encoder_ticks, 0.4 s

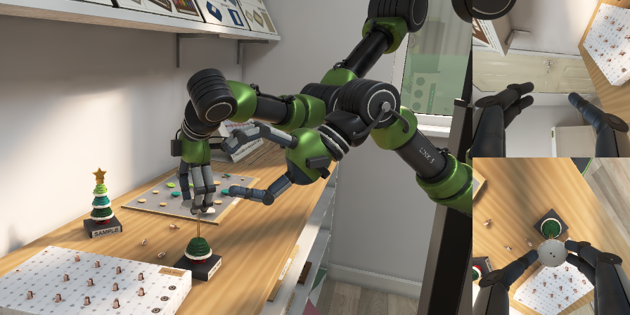R joints -42 45 58 -41 -106 -91, 591 145 960, 0 0 -100, -53 85 0, 40, tips 0 -28 145, 12 28 146, -12 29 147. L joints 15 -16 144 0 -85 0, 507 338 1092, 96 26 -13, -13 -3 -99, 53, tips 0 35 145, 12 -35 146, -12 -35 146. Torso joints 641. Base. Camera 512 907 1265, -1 -96 -26, -100 0 4
1569,2561,2706,1577,839,1017,40,0,-28,145,12,28,146,-12,29,147,2222,1868,3684,2049,1077,2046,53,0,35,145,12,-35,146,-12,-35,146,641,0,0,2048

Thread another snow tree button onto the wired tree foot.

1568,2535,2754,1572,821,1003,25,0,-12,140,12,16,143,-12,16,143,2222,1868,3683,2049,1077,2046,53,0,36,145,12,-34,146,-12,-34,146,641,0,0,2048
